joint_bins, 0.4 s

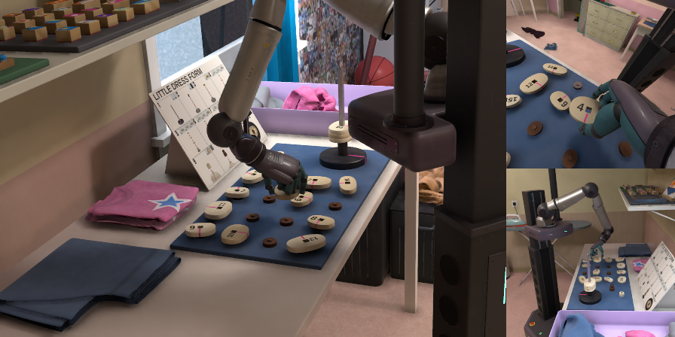R joints -40 68 25 94 136 -73 41, 315 239 92, 35 -21 -91, -52 -86 0, 35, tips 15 13 124, 15 82 125, 6 44 66, -10 41 59, -22 41 53. Torso joints 794. Base. Camera -1131 863 783, 87 -33 -37, -38 -92 -7

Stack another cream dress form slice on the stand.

136 101 122 164 87 142 100 53 128 128 128 128 128 128 128 128 128 128 128 128 128 128 128 128 128 128 128
